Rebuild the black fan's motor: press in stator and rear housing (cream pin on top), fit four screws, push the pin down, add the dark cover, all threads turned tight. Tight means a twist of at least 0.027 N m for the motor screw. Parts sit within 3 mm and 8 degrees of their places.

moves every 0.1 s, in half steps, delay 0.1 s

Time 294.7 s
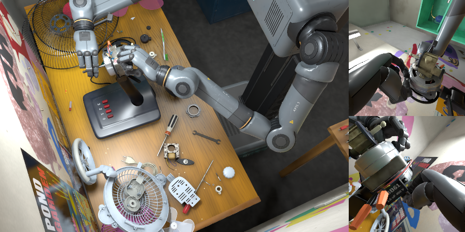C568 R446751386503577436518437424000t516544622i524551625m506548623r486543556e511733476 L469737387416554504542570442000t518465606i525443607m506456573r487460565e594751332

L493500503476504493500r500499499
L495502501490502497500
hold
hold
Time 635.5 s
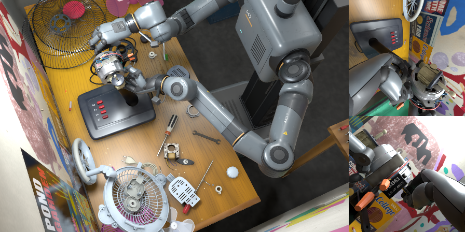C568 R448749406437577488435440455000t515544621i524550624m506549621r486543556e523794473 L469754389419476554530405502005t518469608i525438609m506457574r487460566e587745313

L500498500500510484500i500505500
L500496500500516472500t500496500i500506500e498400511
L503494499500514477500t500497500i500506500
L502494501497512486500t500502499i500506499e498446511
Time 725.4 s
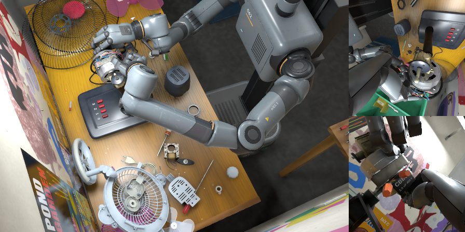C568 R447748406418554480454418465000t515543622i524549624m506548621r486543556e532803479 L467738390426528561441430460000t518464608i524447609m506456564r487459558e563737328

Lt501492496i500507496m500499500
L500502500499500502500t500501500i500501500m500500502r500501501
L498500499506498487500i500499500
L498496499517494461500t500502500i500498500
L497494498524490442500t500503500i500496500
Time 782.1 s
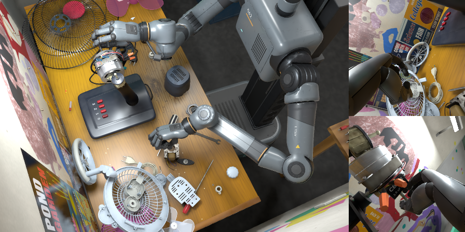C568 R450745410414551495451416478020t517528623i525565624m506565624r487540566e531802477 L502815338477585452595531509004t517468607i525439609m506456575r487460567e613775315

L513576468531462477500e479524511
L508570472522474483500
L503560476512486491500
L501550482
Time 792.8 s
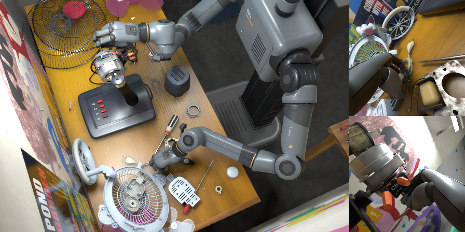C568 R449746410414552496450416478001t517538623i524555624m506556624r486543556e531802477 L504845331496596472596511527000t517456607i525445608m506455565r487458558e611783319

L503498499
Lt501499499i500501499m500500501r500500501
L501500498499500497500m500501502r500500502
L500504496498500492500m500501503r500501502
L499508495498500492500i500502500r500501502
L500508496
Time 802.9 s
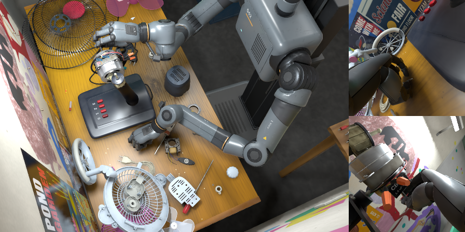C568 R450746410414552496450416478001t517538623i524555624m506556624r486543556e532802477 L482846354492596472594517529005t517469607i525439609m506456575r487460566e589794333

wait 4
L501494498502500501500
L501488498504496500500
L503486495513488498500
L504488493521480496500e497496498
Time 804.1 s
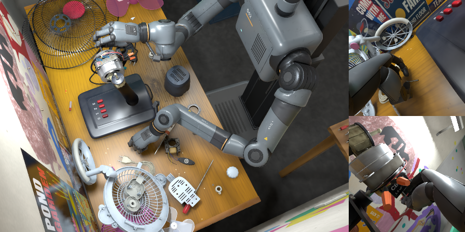C568 R450746410414552496450416478001t517538623i524555624m506556624r486543556e532802477 L483844353499600494586504551005t517469607i525439609m506456575r487460566e589795333

L503500495513488498500
hold
hold
L500504500
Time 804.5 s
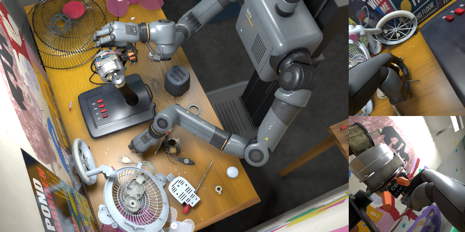C568 R450746410414552496450416478001t517538623i524555624m506556624r486543556e532802477 L483844352500600500583500556005t517469607i525439609m506456575r487460566e589795334

L500510500500498500500
L500514500
L500514500
L500510500
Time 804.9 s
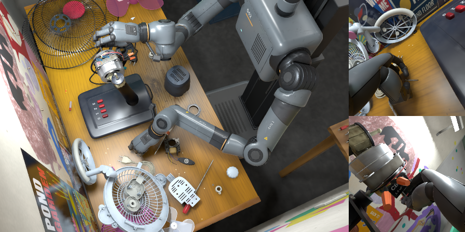C568 R450746410414552496450416478001t517538623i524555624m506556624r486543556e532802477 L483847352500600500582500557005t517469607i525439609m506456575r487460566e588796335

hold
hold
L503498499
hold
L503500499
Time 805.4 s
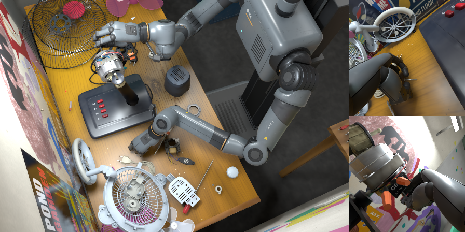C568 R450746410414552496450416478001t517538623i524555624m506556624r486543556e532802477 L483847352500600500582500557005t517469607i525439609m506456575r487460566e589796335

L500504500
hold
hold
hold
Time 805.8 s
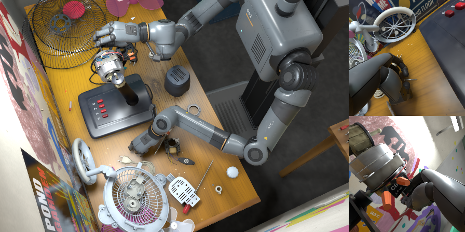C568 R450746410414552496450416478001t517538623i524555624m506556624r486543556e532802477 L483847352500600500582500557005t517469607i525439609m506456575r487460566e589796335

Lt501496500i500505500
hold
Lt500496500i499505500
Lt500497500i500505500
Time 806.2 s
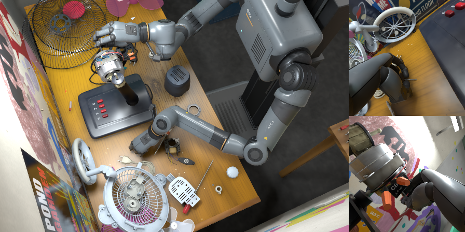C568 R450746410414552496450416478001t517538623i524555624m506556624r486543556e532802477 L483847352500600500582500557000t517465607i525444609m506456575r487460566e589796335

Li500504500
Lt500497500i500504500
Lt500497501
Lt500497501
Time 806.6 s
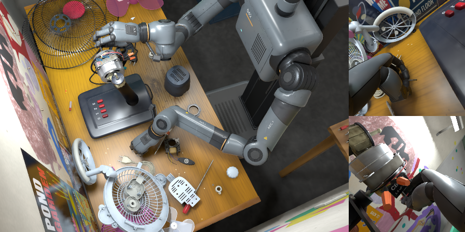C568 R450746410414552496450416478001t517538623i524555624m506556624r486543556e532802477 L483847352500600500582500557000t517462607i524448608m506456575r487460566e588796335

Lt500501500
Lt501499499i500503498m500500498r500500498
Lm500500497r500500497
Lt501497499i500503499m500500497r500500497
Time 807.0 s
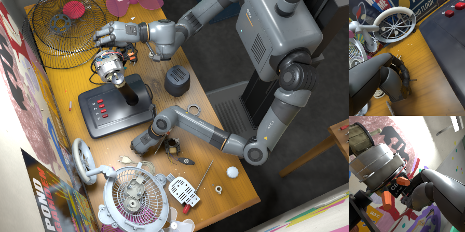C568 R450746410414552496450416478001t517538623i524555624m506556624r486543556e532802477 L483848352500600500582500557000t517462607i524449608m506456573r487460565e588796335

Lt500497499m500500497r500500497
Lm500500497r500500497
Lm500500497r500500497
L503500499m500500497r500500497
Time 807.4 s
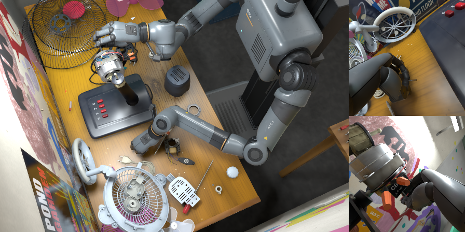C568 R450746410414552496450416478001t517538623i524555624m506556624r486543556e532802477 L483847352500600500582500557000t517461607i524450608m506456569r487459561e588796335

L503498499
L502492501m500500497r500499498
L501486503
L500480507
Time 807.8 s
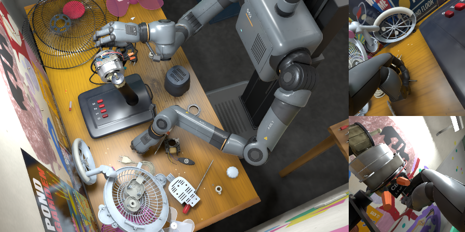C568 R450746410414552496450416478001t517538623i524555624m506556624r486543556e532802477 L483846353500600500582500557000t517461607i524450609m506456566r487459558e588796335

L502478513
L500470519t501497499i500503498m500499500r500499500
L499460521
L499464518
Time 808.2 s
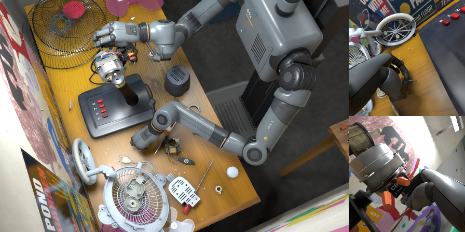C568 R450746410414552496450416478001t517538623i524555624m506556624r486543556e532802477 L483840356500600500582500557000t517461607i524450609m506455565r487458558e587795335

L501482510
hold
hold
hold
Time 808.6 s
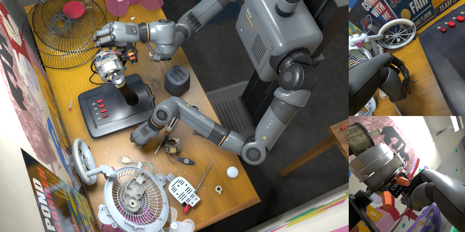C568 R450746410414552496450416478001t517538623i524555624m506556624r486543556e532802477 L483838357500600500582500557000t517461607i524450609m506455565r487458558e586795335

R498498499500492500500 L504482500
R495498497498486499500 L507462500502500501500e501488487
R493498496498484499500 L510454499518502509500
R493498496499482497500 L510456495536506517500
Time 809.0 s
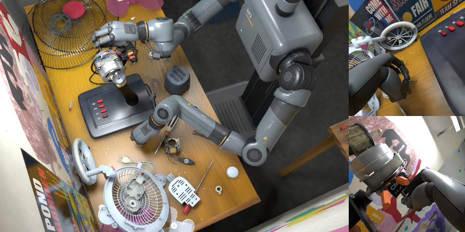C568 R448746410415552489452416475001t517538623i524555624m506556624r486543556e531802480 L484831358497600505583499556000t517461607i524450609m506455565r487458558e588794333

R490498494499478497500 L511462490550508521500
R486498492499472497500 L511462490560510517500
R485498491499468497500 L508458491563512508500
R486498489499468497500 L505452491564514499500
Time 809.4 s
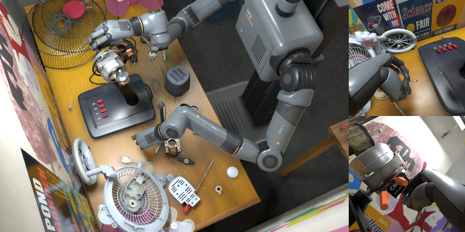C568 R445746408420554473456417466001t517538623i524555624m506556624r486543556e529801486 L485823357489589545587486548000t517461607i524450609m506455565r487458558e599794329

R487498487498468496500 L504446493563512489500
R487498487498468496500 L504440498562512479500
R488498486499468497500 L503438502559512468500
R489498487499468497500 L501436505555510459500
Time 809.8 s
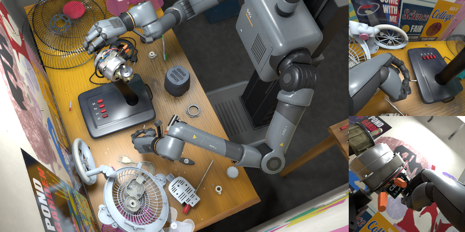C568 R442747404430556455463418457001t517538623i524555624m506556624r486543556e525796494 L486810358505560580585456528000t517461607i524450609m506455565r487458558e594790327

R490498485499466497500 L501436510551506454500
R492496483499466497500 L502438513546502451500
R494496482501468498500 L503440514543500449500
R497498482501468498500 L501440517542496446500
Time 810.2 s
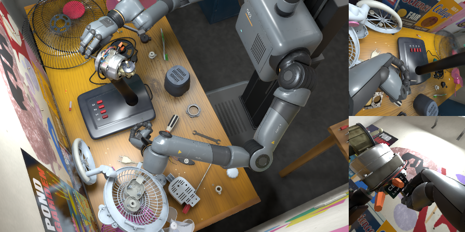C568 R440747401444557440473419449001t517538623i524555624m506556624r486543556e518785504 L487795361521523595563422505000t517461607i524450609m506455565r487458558e581783328

R498498480499466497500 L499442521542492446500
R497500482499466497500 L501444522540490449500
R499500486501472498500e472384539 L501454522534490455500e486490503
R495502492502478497500e481414516 L499460521530488462500
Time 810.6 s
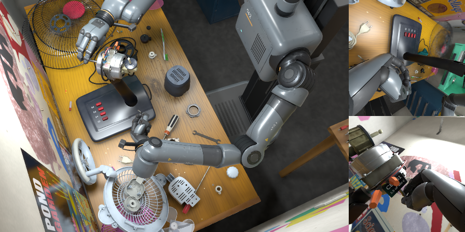C568 R439747397459557428485419444001t517539623i524556624m506556623r486543556e512763514 L486783366516488598530406483000t517461607i524450609m506455565r487458558e575780330

R496500491502480497500e486458492 L500462523529488464500
R500498484501474498500e488508462 L497458531534486460500
R503496480501468498500 L493454542539484456500
R505496480499466497500 L488452551542482453500
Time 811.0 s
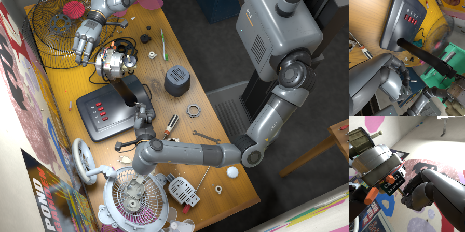C568 R438747394474558423495419441001t517539623i524556624m506556623r486543556e509762507 L484773372498462592504408462000t517461607i524450609m506455565r487458558e576783331

R505496480501468498500 L486450554543482456500
R507496488500480500500 L486456554537486466500
R507498497500492500500 L483462551527490479500
L483468543513496489500
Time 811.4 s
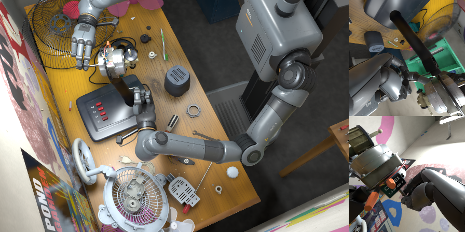C568 R439747390486558420504419441001t517539623i524556624m506556623r486543556e507764498 L479763383476443578488422439000t517461607i524450609m506455565r487458558e577788335

L485472533
L491484518
L497494505
hold
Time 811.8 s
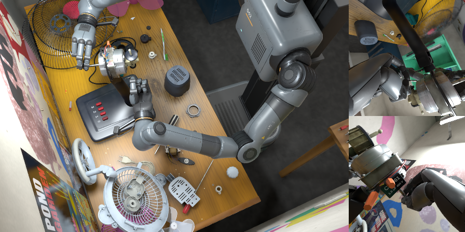C568 R439747390486558420504419441001t517539623i524556624m506556623r486543556e507764498 L477759388474442577486423438000t517461607i524450609m506455565r487458558e575787336

hold
L501494503501502503500
L497492505501504503500
L494490506500506500500
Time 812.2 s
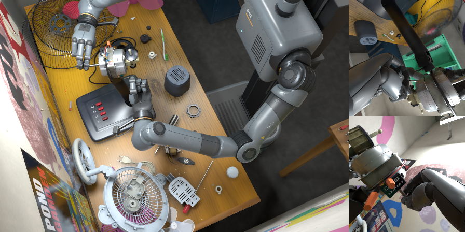C568 R439747391486558420504419441001t517539623i524556624m506556623r486543556e507764498 L477758388476441577486423437000t517461607i524450609m506455565r487458558e573787337

L495490504500506500500
L498492503
hold
hold
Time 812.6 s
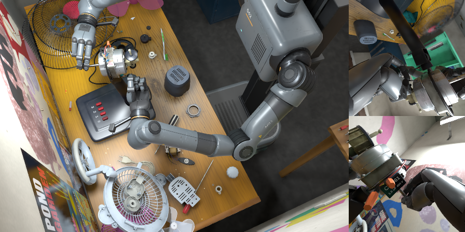C568 R439747391486558420504419441001t517539623i524556624m506556623r486543556e507764498 L476757389478441578485423438000t517461607i524450609m506455565r487458558e571785337

hold
Rt504529485i499485494m500488495
hold
L501496503
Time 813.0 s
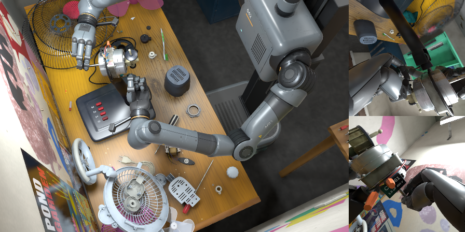C568 R439747391486558420504419441001t517539623i524556624m506557624r486543556e507764498 L476757389478441578485423438000t517461607i524450609m506455565r487458558e571785337

L498494503
L495492504501500498500
L496494502t502498499i500504497
L499496502
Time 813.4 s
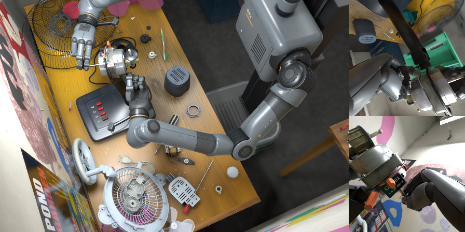C568 R439747391486558420504419441001t517539622i524556625m506557624r486543556e507764498 L475756389478441578484424437000t517461607i524450609m506455565r487458558e570784338

hold
hold
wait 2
L504498500
hold
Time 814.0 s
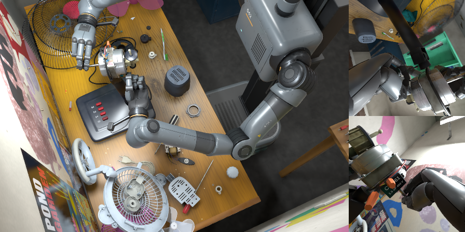C568 R439747391486558420504419441001t517539622i524556625m506557624r486543556e507764498 L475756389478441578484424437000t517461607i524450608m506455565r487458558e570784338

hold
L502498501
hold
hold
L497496501
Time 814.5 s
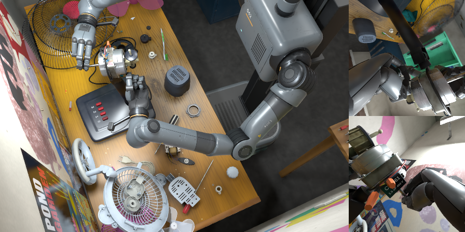C568 R439747391486558420504419441001t517539622i524556625m506557624r486543556e507764498 L475756389478441578484424437000t517461607i524450608m506455565r487458558e570784338

L494496499
L494496499
L497498498
L497498498
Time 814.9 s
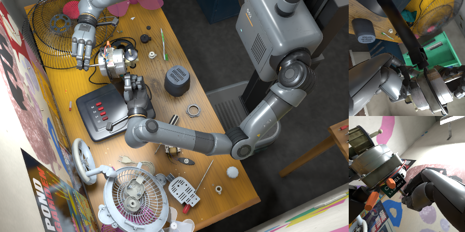C568 R439747391486558420504419441001t516539622i524556625m506557624r486543556e507764498 L473755389478441578484424437000t517461607i524450608m506455565r487458558e569783338

L497498498498500499500
L498496499500504493500
L501494498503508488500
Rt505528487i499484493m500487494 L502492497505514480500
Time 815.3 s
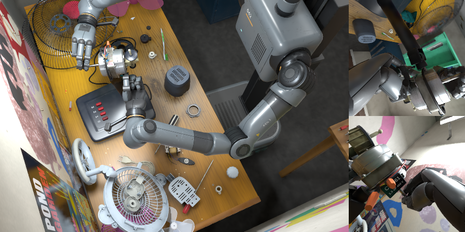C568 R439747391486558420504419441001t516539622i524556625m506557624r486543556e507764498 L472755389477442578480424438000t517461607i524450608m506455565r487458558e567782338

L503492495507520474500
L503490495506522471500
L502490497505522473500
L502492497506518475500
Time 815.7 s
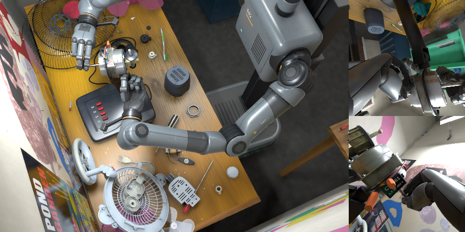C568 R439747391486558420503419441001t517539623i524556625m506557624r486543556e507764498 L472754387477443579457433439000t517461607i524450608m506455565r487458558e561776340

L501494498504514482500
L501496498502508489500
hold
hold
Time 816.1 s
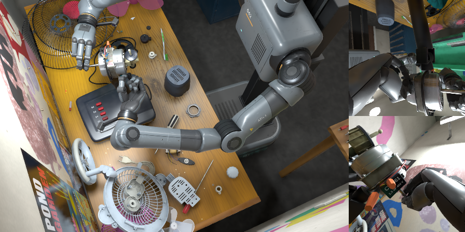C568 R439747391486558420503419441001t517539623i524556625m506557624r486543556e507764498 L472753387477444579445440442000t517461607i524450608m506455565r487458558e559773341

L499498502t502498500i500504498
L495500501i500503498m500500501r500500501
L493500500t501499500m500501502r500501502
L493500500i500502499m500501503r500501502
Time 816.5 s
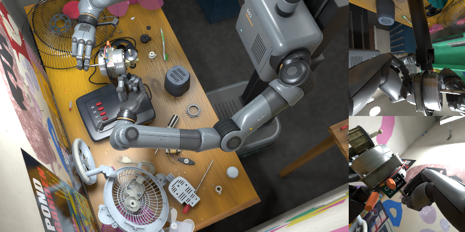C568 R439747390486558420503419441001t516539623i524556625m506557624r486543556e507764498 L472753387477444579445440442000t517461607i524450609m506455566r487458559e558772342

L493500500m500501503r500501503
L495500501t501500500i500501499m500500503
Lr500501502
L499498502m500500502r500500502
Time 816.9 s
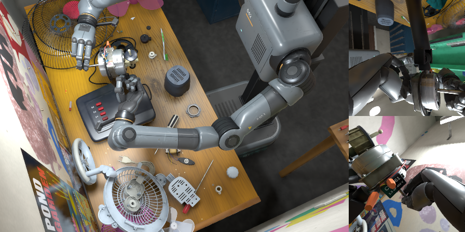C568 R439747390486558420503419441001t516539623i524556625m506557624r486543556e507764498 L470753386477444579445440442000t517461607i524450609m506456570r487459562e557771343

Lr500500502
hold
L502498501i500501500m500500501
Lm500499500
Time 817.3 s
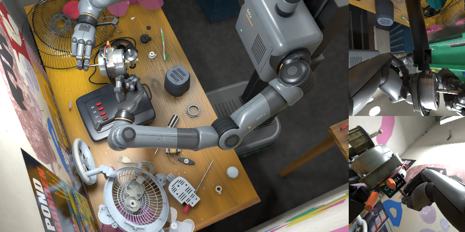C568 R439747391486558420503419441001t516539623i524556625m506557624r486543556e507764498 L470753386477444579445440442000t517462607i524449609m506456571r487459564e557771343

Lt500501500i500499500m500500499r500500499
Lt500502500i500498500m500500499
Lt500503500i500497500
Lt500503500i500497500
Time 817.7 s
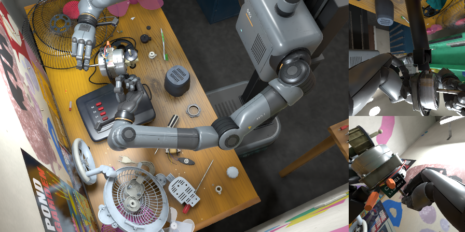C568 R439747391486558420503419441001t517539623i524556625m506557624r486543556e507764498 L470753387477444579445440442000t517463607i524448609m506456571r487459563e557771343

Lt500506500i501492500m500500502r500500502
Lm500500503r500500503
Lt500505501m500500503
Rt506528486i499483492 Lm500500502
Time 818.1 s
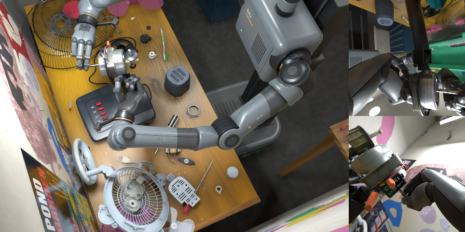C568 R439747391486558420503419441001t517539623i524556625m506557624r486543556e507764498 L470753387477444579445440442004t517468607i525440609m506456573r487459565e557771343

Lt501503501r500501501
L503500499m500500501
L502502497
L504504493
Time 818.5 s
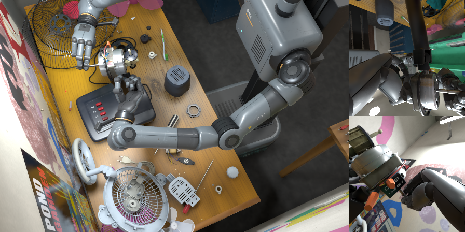C568 R439747391486558420503419441001t517539623i524556624m506557624r486543556e507764498 L470753386477444579445440442007t517471608i525440609m506456575r487460567e557771343

L505504491
L505506491
L505506491t500498500
L503504495t500497500
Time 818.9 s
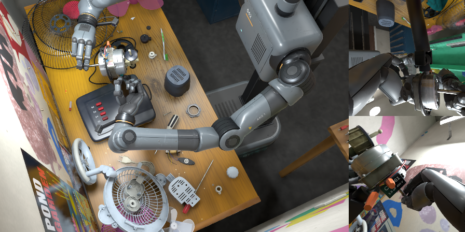C568 R439747391486558420504419441001t517539623i524556624m506557624r486543556e507764498 L471755384477444579445440442007t518472608i525440609m506456575r487460567e557772342

hold
L502498501
hold
L504502498i500499500
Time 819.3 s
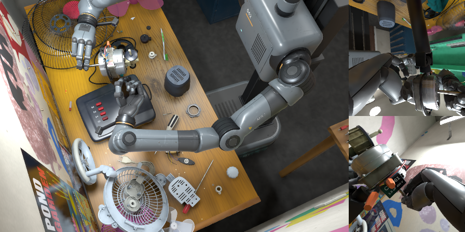C568 R439747391486558420504419441001t517539623i524556624m506557624r486543556e507764498 L471755384477444579445440442005t518469608i525440609m506456575r487460567e557771342

L507516485498500508500
L509530470496498518500
L509532470492496537500
L509526477486496554500
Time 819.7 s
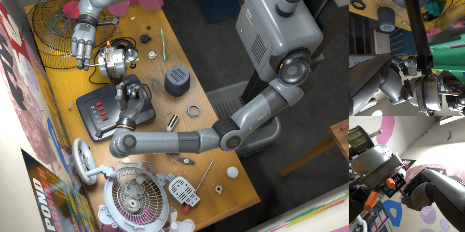C568 R439747391486558420504419441001t517539623i524556624m506557624r486543556e507764498 L472759380481444580451434443005t518468608i525439609m506456575r487460567e558772341

L512524484483498562500
L514524488484500565500
L517528492484504565500
L518528497485506563500
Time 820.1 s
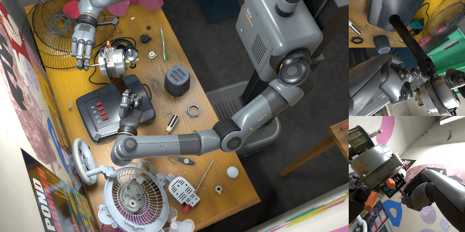C568 R439747391486558420504419441001t517539623i524556624m506557624r486543556e507764498 L475766376506450586488414451005t518468608i525439609m506456575r487460567e559772341

L521530501485510563500
L523530505485514563500
L525532508486518562500e511504490
L526532511486520562500e513500482
